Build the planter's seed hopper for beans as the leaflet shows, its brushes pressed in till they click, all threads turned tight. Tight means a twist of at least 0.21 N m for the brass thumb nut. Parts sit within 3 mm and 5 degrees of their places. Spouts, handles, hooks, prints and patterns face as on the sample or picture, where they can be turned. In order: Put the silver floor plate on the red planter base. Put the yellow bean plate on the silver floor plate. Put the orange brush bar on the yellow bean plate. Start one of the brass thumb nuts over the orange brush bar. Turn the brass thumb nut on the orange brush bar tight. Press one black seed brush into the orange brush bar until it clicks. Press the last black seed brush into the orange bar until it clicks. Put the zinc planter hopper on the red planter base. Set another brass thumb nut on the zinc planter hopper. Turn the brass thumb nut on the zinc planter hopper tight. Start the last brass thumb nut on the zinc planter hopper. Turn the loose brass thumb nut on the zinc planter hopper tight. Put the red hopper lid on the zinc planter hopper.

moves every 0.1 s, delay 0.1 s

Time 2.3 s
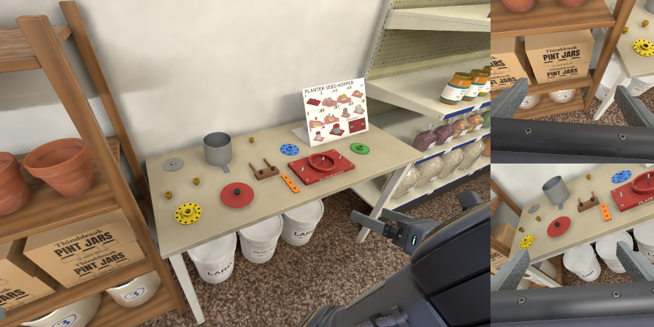C540 R571605329452541577586536535110e541534261 L384605276482557580598504519110e457542193

hold
B503497503
B511490511
B521481522
B531472532
B538467538
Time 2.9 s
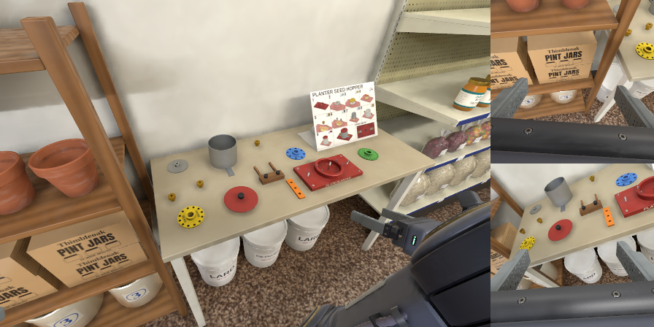C540 R571605330452541578587536535110e541535259 L384605276482557580598504519110e457542192

B544463543
B546461546
B546461546
B540465541
B534470535
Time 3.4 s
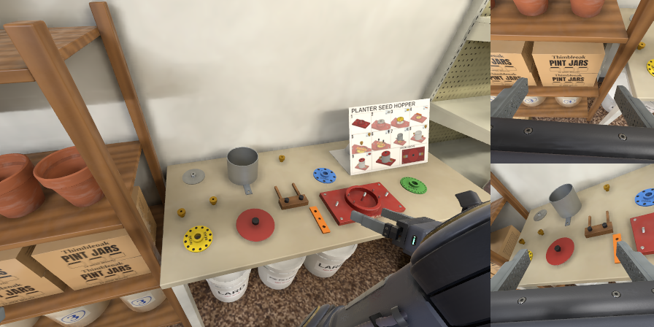C540 R571605329452541577586536535110e540534257 L384605276482557580598504519110e455542190

B525478526
B515486516
hold
hold
hold
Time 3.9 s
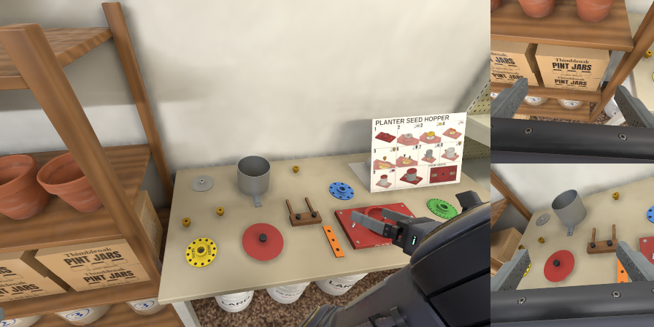C540 R571605329452541577586536535110e540534260 L384605276482557580598504519110e457542192

hold
hold
R495501505500500500460
R488502509500500500460
R477504517500499499460
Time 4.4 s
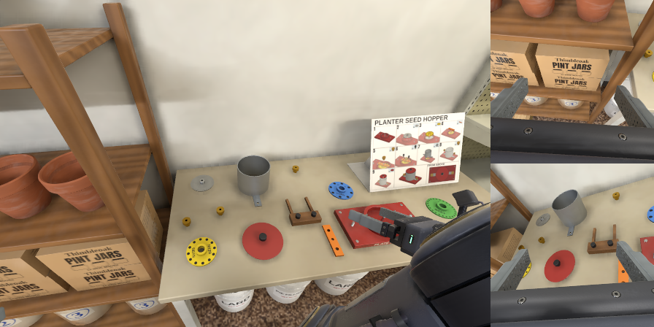C540 R569605331452541577586536535108e541534260 L384605276482557580598504519110e457542193

R468506525499497499460
R461508531498495498460
R458509533498493496473
R457510532498493496500
R456510533498493496500
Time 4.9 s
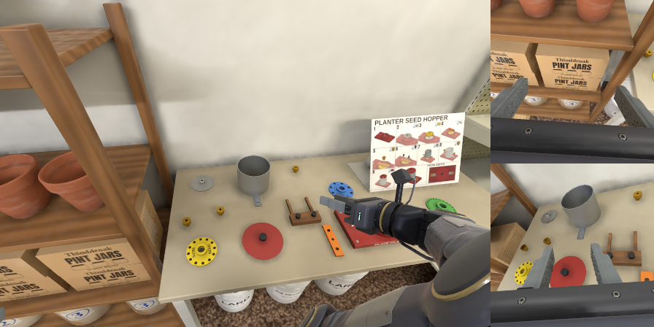C540 R550609345447545572585533542045e541535256 L384605276482557580598504519110e458542193

R456510533498492496500
R457511533499492496500
R457511534499492495500
R457511533499492495500
R458511532500492495500
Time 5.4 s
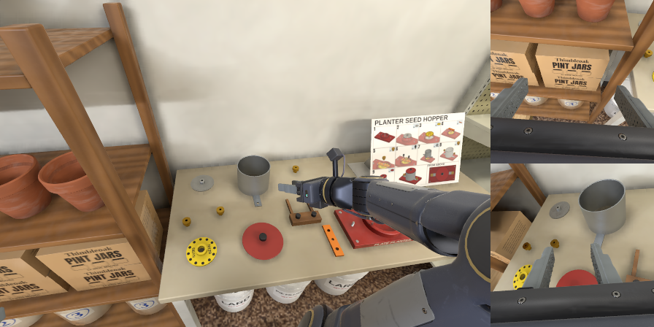C540 R529615362441551563581529552045e553536265 L384605276482557580598504519110e458542193

R457512533500492495500
R458513534500492495500
R458513533501492495500
R457513533501491495500
R457513533501491495500
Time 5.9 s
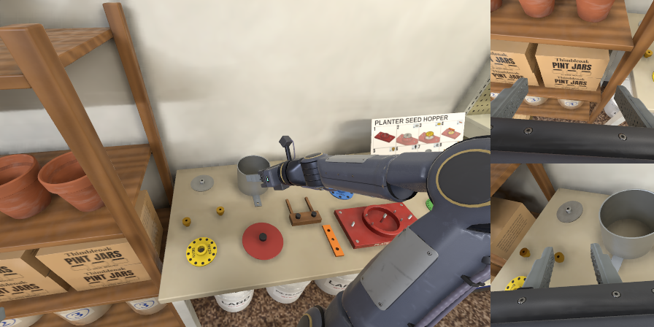C540 R506622379438557553574521564045e565542289 L384605276482557580598504519110e457542192

R458515534501492495500
R458516533502492495500
R459516532502492495500
R459518532502492495500
R460519532503492495500
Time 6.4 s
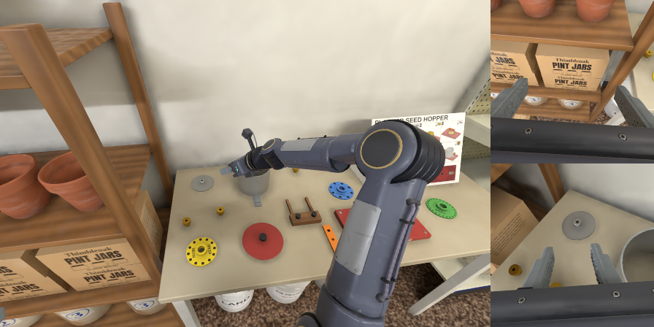C540 R480631399435563543563513576045e558552316 L384605276482557580598504519110e458542192

R460521532503491495500
R462523530503492496500
R464525529504492496500e469534532
R466529528504493496500e469538530
R469532525503494497500
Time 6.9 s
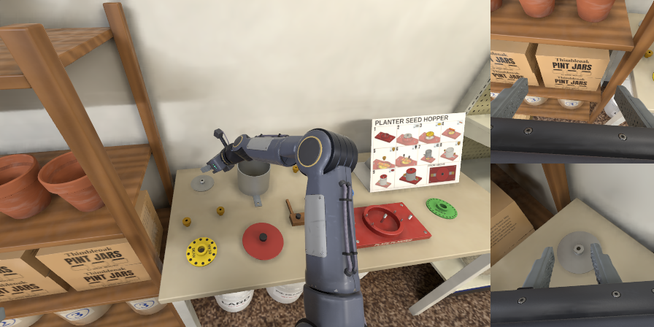C540 R459644415434566536551503586045e539567335 L384605276482557580598504519110e458542192

R478532517502496498500
R488529510
R496522505
R500514501
R501507500
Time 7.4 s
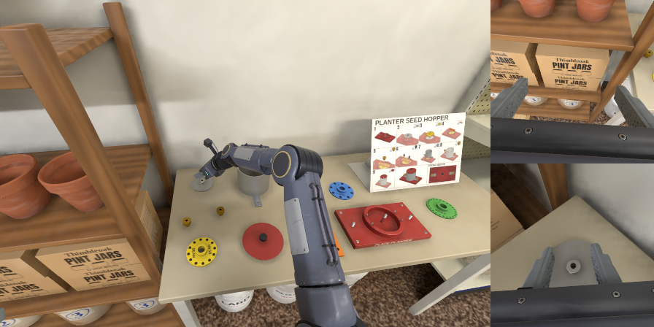C540 R451658422434567535547500588045e529583344 L384605276482557580598504519110e458542192

L500499499
hold
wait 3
R501499498
R501498498
hold
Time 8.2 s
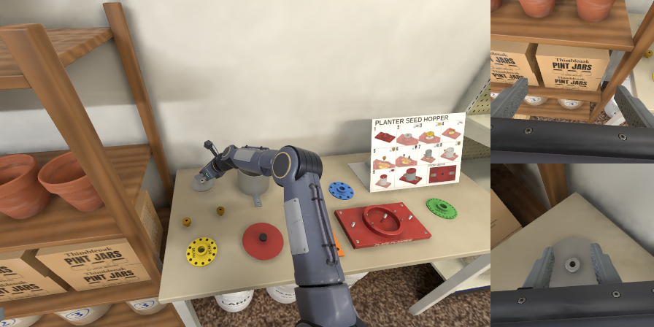C540 R451660422434567535547500588045e529584344 L384605276482557580598504519110e458542192

hold
hold
R500504498
R500510498
R500516498
R500519498
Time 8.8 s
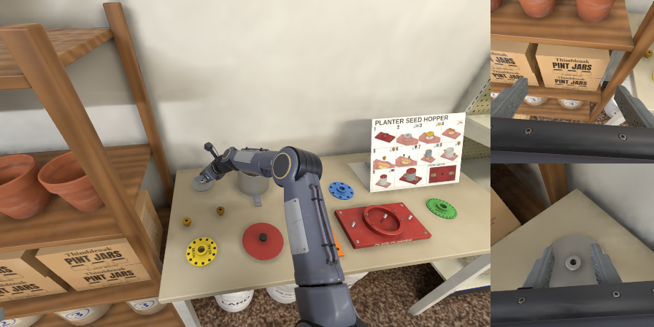C540 R451662422434567535547500588045e529585345 L384605276482557580598504519110e458542192

R500516498
R501510499
R501505499
hold
hold
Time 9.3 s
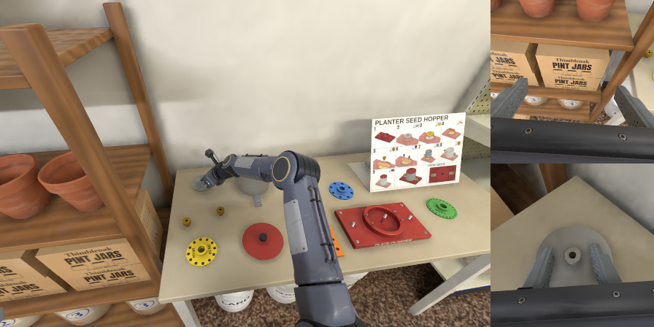C540 R451669421434567535547500588045e529589347 L384605276482557580598504519110e458542192

R500499499500499500460
R500499499500499500460
R501499499500500500460
hold
hold
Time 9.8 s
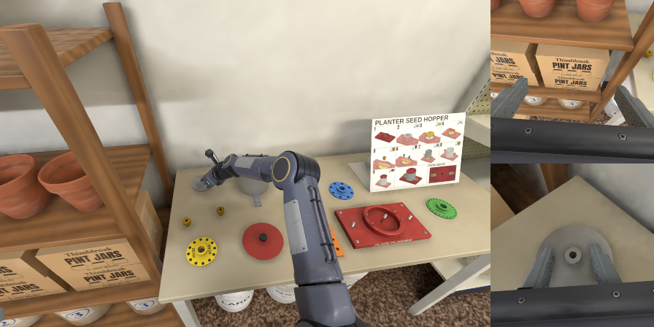C540 R451669421434567534546500589040e529590347 L384605276482557580598504519110e458542192

R500499499500500500467
hold
hold
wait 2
R501492500
R501483499
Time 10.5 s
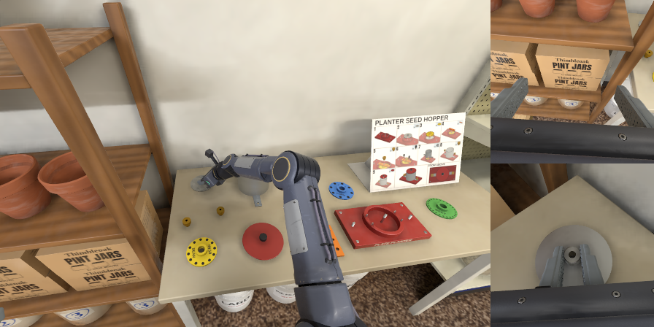C540 R451669421434567534547501589019e529590347 L384605276482557580598504519110e458542192

R505470498501501500500
R511460496500502500500
R521455493500504500500
R529457490500505500500
R538462489500507500500
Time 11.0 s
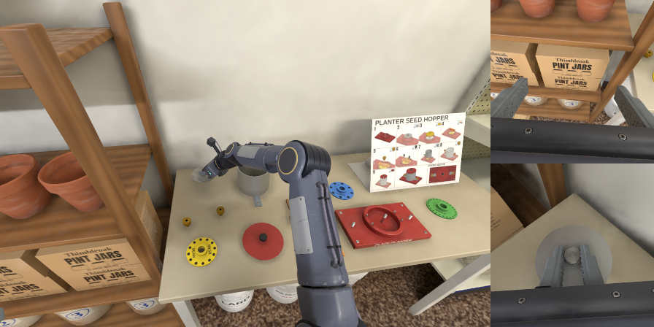C540 R456653420435567537550500587019e533576341 L384605276482557580598504519110e458542192

R544467487500508500500
R546473486500508500500
R548477485500508500500
R550481484499508500500
R552483484500509500500
